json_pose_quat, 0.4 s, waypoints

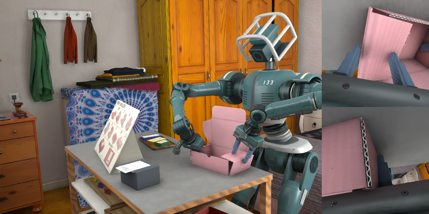R 398 -95 24, -63 -4 -78, 7 -100 0, 9. L 390 121 71, 2 -43 -90, 6 -90 43, 52. Base. Camera 1399 977 503, -58 -80 -16, -81 59 -5
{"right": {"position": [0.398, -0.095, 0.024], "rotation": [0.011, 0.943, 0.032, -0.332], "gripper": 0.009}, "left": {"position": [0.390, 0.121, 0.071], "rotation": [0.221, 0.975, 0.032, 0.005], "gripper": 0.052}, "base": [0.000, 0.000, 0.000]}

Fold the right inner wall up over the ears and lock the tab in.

{"right": {"position": [0.397, -0.095, 0.017], "gripper": 0.000}, "left": {"position": [0.386, 0.109, 0.054], "rotation": [0.053, 0.989, 0.044, -0.132]}}
